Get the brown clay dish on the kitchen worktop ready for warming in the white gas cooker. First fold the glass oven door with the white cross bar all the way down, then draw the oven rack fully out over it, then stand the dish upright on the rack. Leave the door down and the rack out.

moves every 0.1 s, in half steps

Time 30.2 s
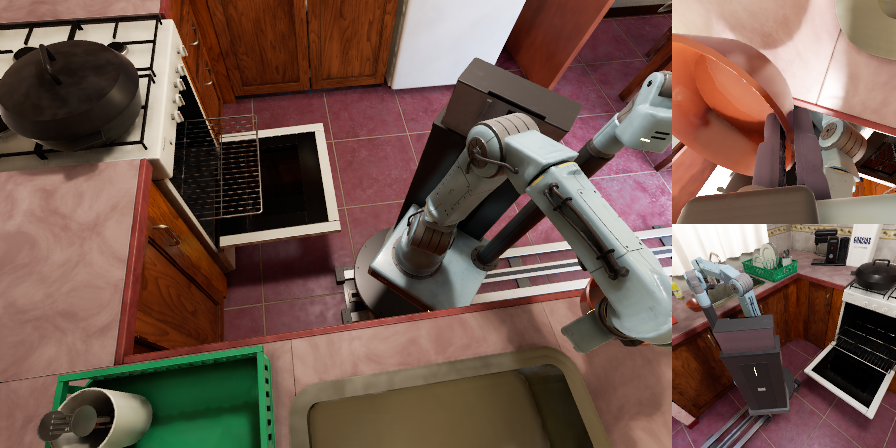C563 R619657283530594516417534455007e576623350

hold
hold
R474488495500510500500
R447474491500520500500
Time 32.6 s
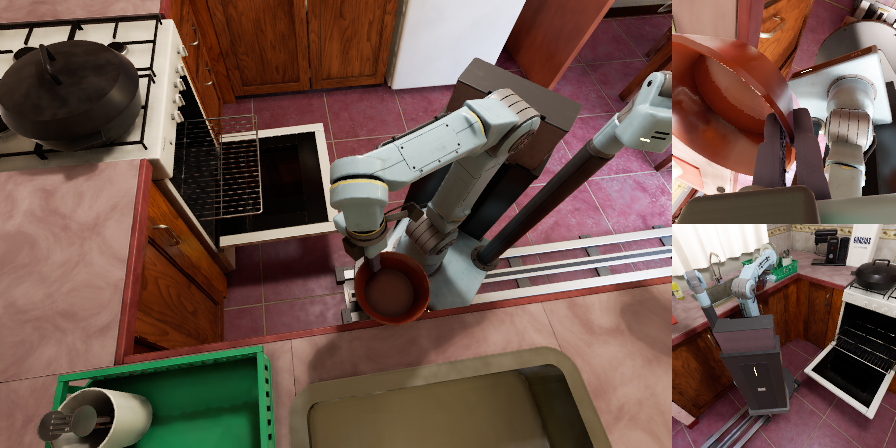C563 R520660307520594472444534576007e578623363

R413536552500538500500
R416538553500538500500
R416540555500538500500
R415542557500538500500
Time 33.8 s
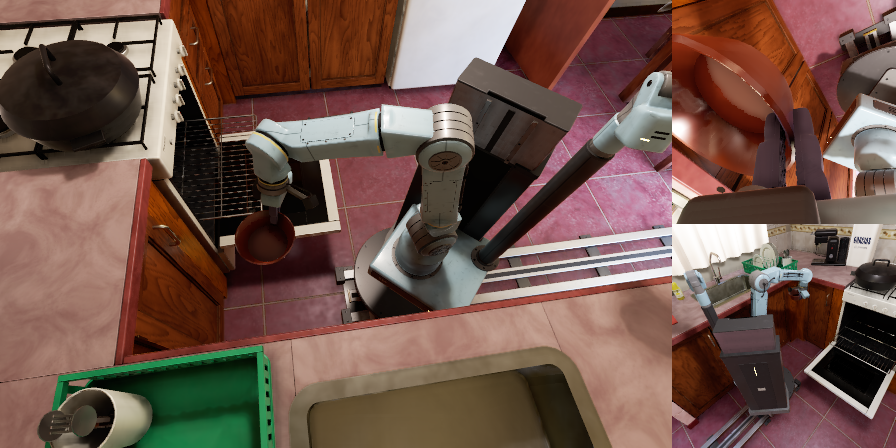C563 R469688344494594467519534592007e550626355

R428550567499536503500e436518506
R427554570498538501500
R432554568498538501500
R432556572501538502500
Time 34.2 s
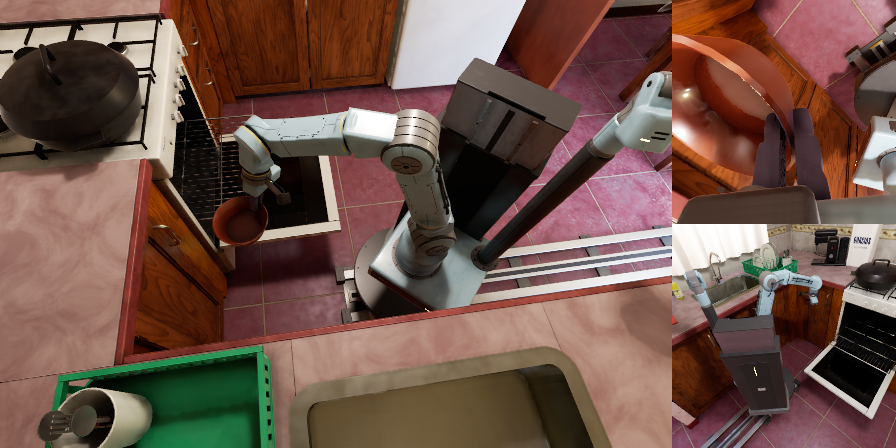C563 R452701361483594470546534582007e535630356

R434558573501536502500
R441558573498536501500
R444560576498536501500
R449560576501534502500
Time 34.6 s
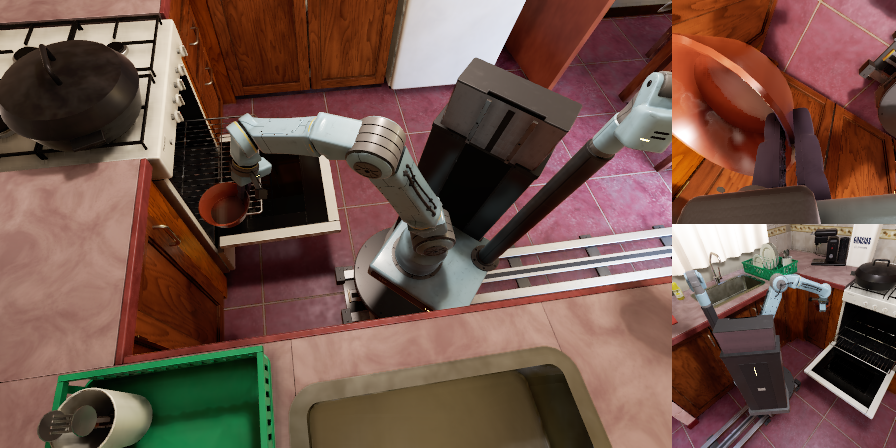C563 R440712375477594475565534568007e520637359

R451562578501534502500
R456562580499534503500
R459562581499534503500
R462564584501534502500
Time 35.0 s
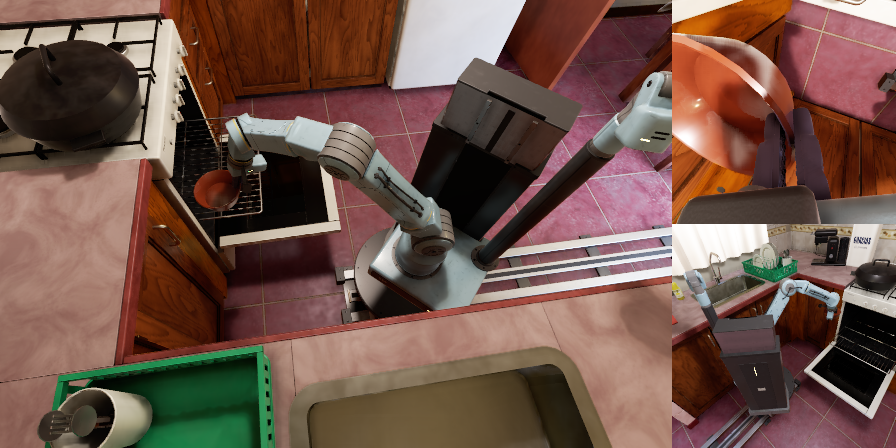C563 R429727395470594484582534546007e507647364

R469564584501532502500
R469564585499532503500
R471562585499532503500
R474564586501532502500
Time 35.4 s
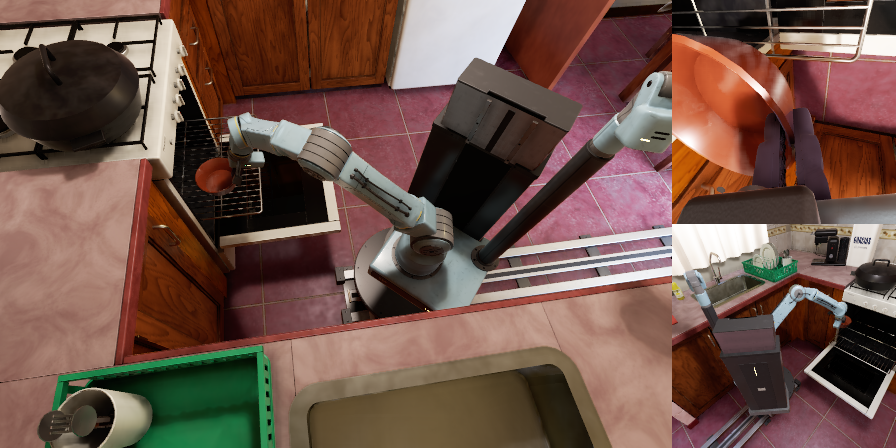C563 R423741414467594492591534525007e496659372

R476564585501530502500
R476568585499530503500
R479568582499530503500
R480572579501528502500
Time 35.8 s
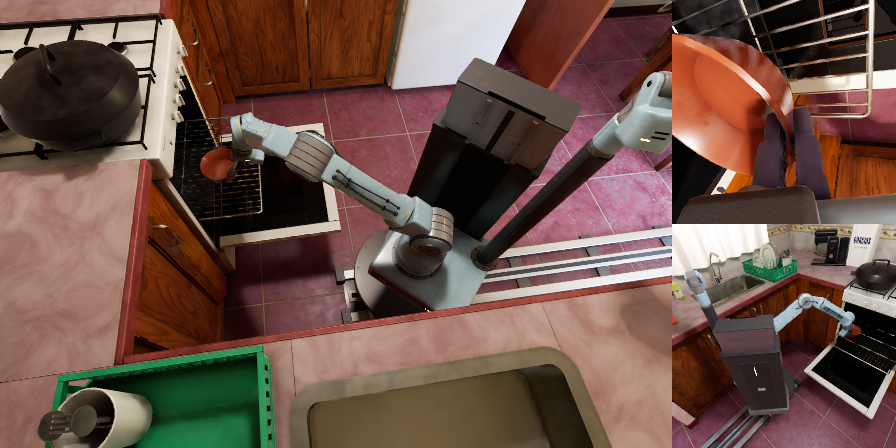C563 R418756433465594500594535503007e487674381

R483576571501524502500
R487576559501520504500
R489566543501516504500
R491556527499510503500
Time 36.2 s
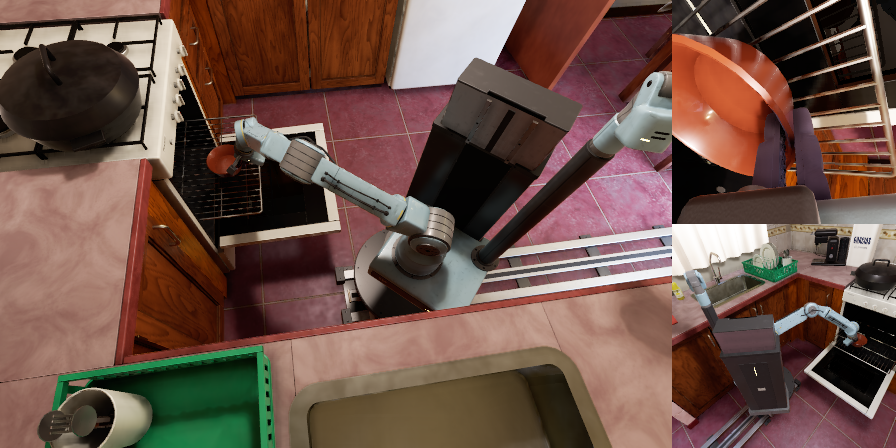C563 R416772447465593506593535488007e482689389

R494540511499504503500
R498530505
R498522501500502500500
R498520501
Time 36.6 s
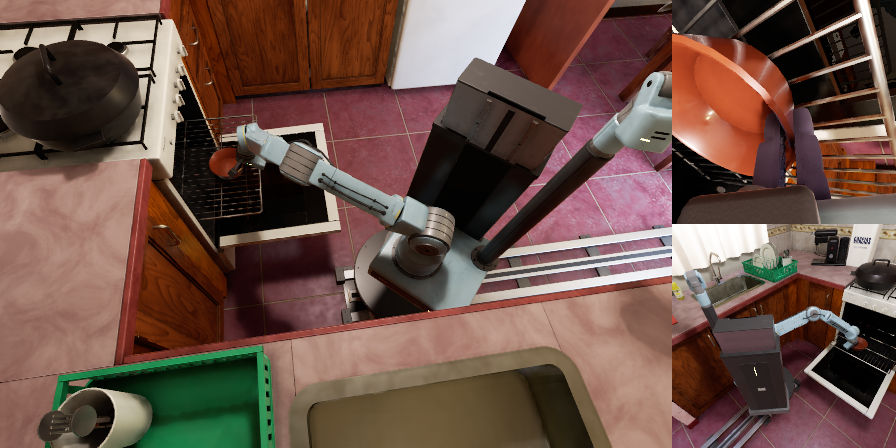C563 R415779449465593506592536486007e481695392

R497510499501500502500
R502504499
hold
hold
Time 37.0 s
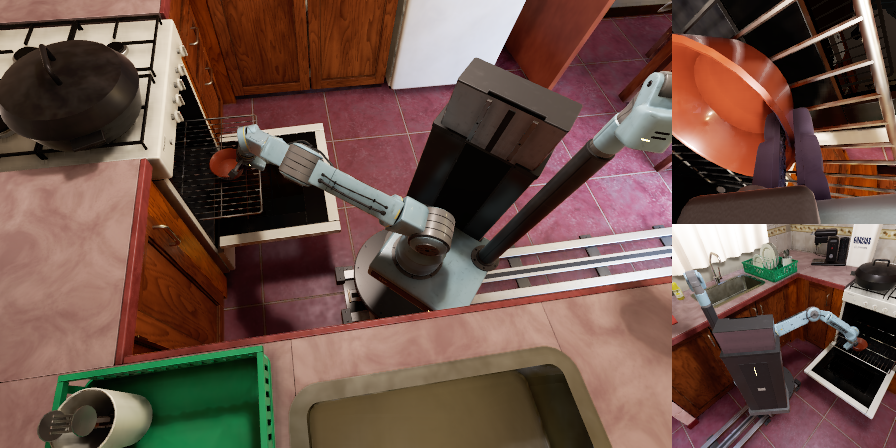C563 R415780449464593507592536486007e481696392

R500500500
hold
hold
hold
R500498500
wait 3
R500498500501500502517
R500500500500500500500
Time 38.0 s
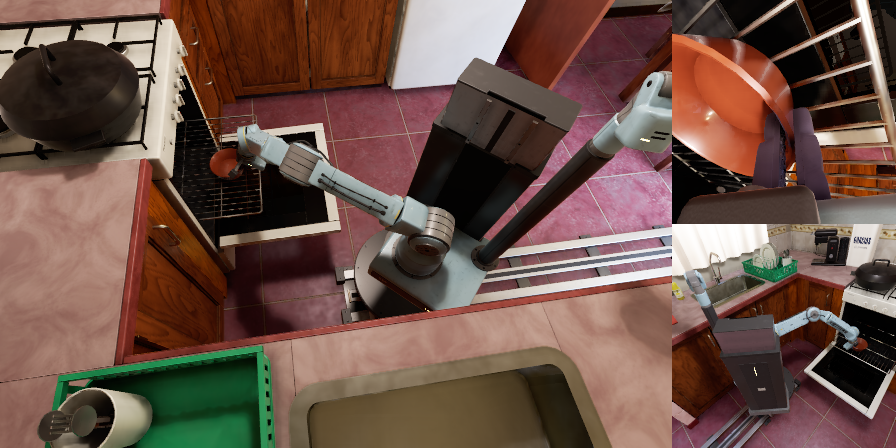C563 R415780449465593507592536486007e481696392

hold
hold
hold
hold
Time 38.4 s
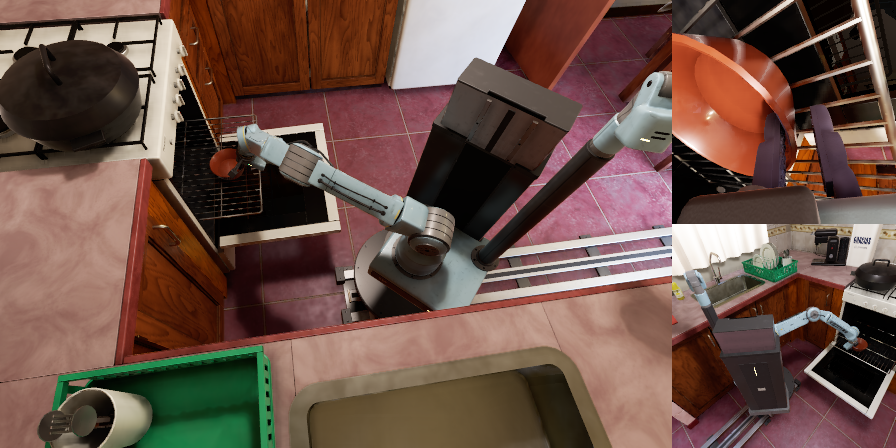C563 R415780449465593507592536486024e481696392

hold
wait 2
R497498499
R496494500
R501480497
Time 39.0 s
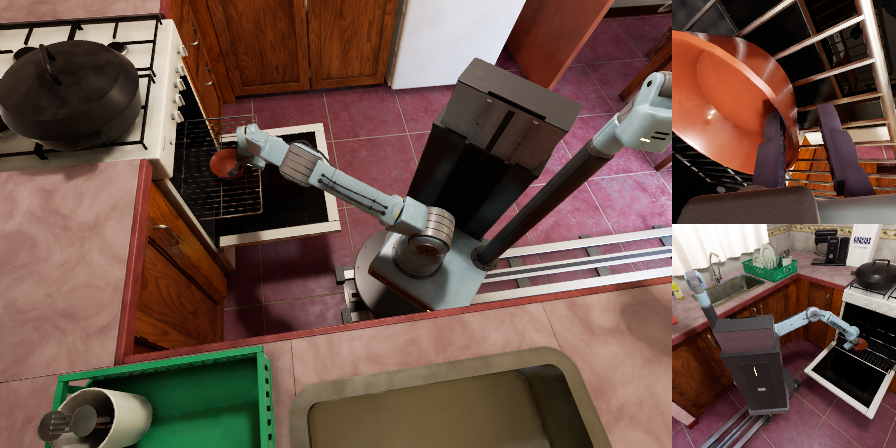C563 R414780449465593507592536486024e481696392

R509464496
R520442496
R533430496
R547424494
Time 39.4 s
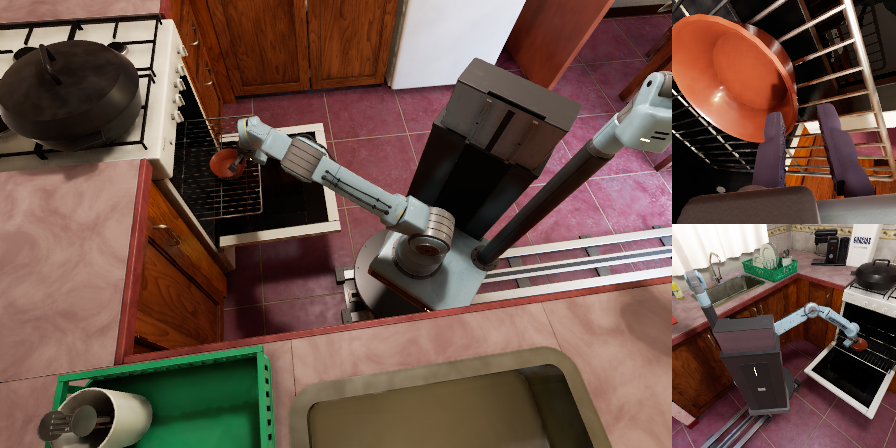C563 R418771448465593507592536486024e484685389

R559428492500500500500
R567430490
R569436490
R559448492
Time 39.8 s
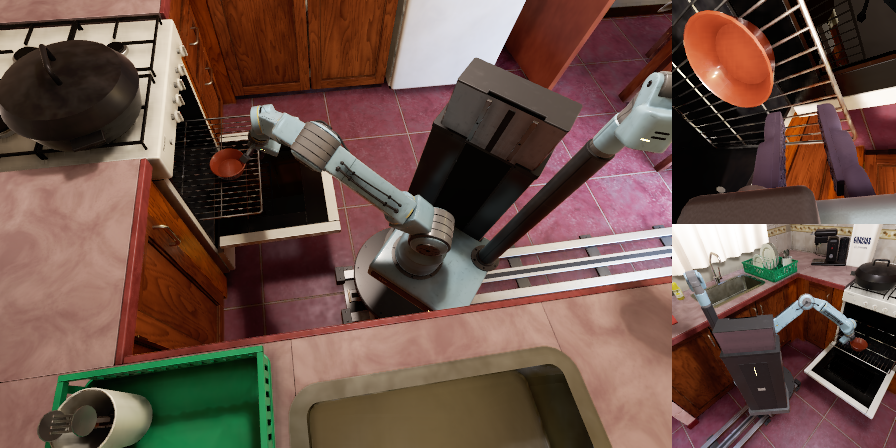C563 R433754446464593507592536486024e493668385

R547460494
R529476497
R513490499
hold
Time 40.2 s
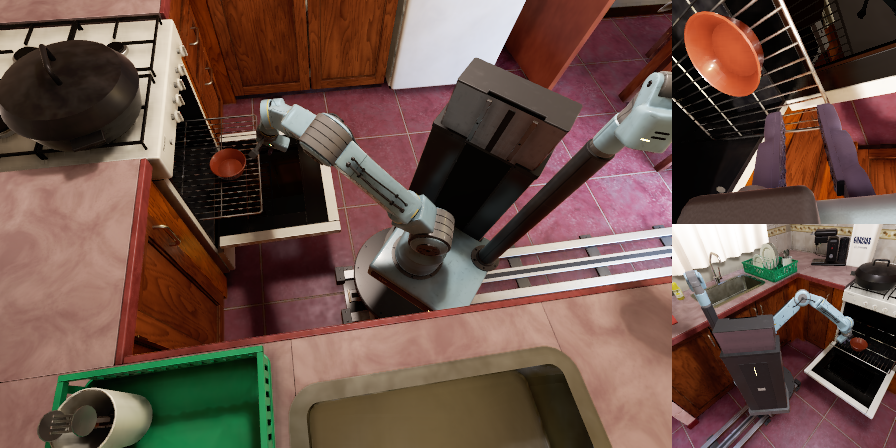C563 R439748445464593507592536486024e498661384

hold
hold
hold
hold
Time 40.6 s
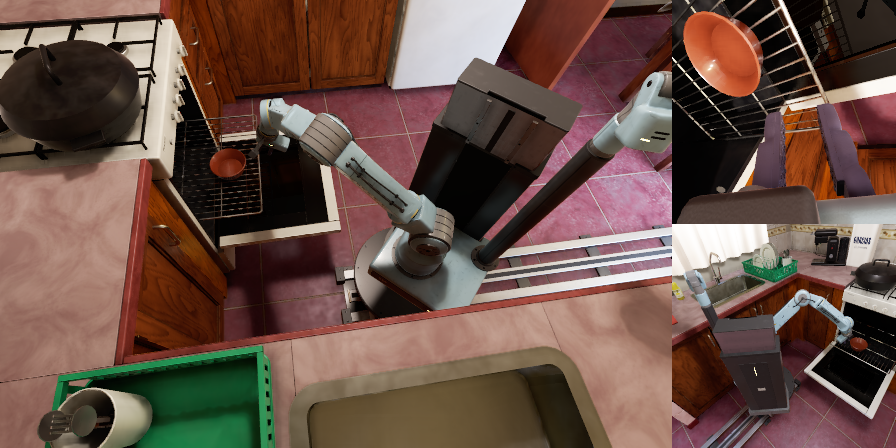C563 R439748445464593507592536486024e497661384

hold
hold
hold
hold
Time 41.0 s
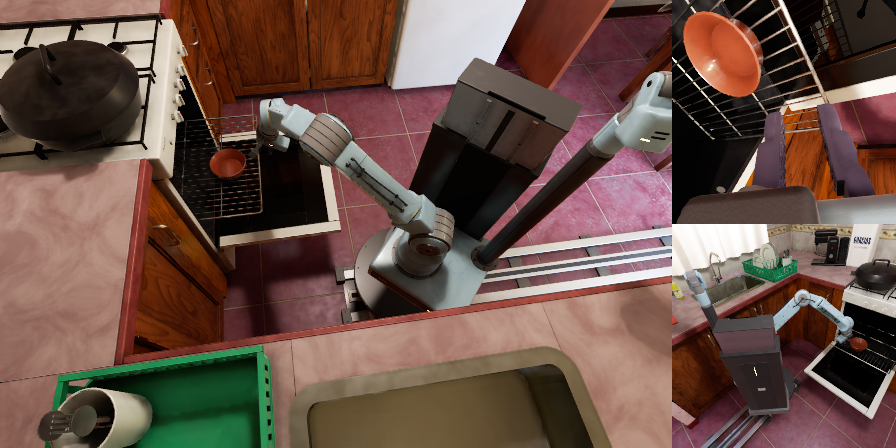C563 R439748445464593507592536486024e497661384

done
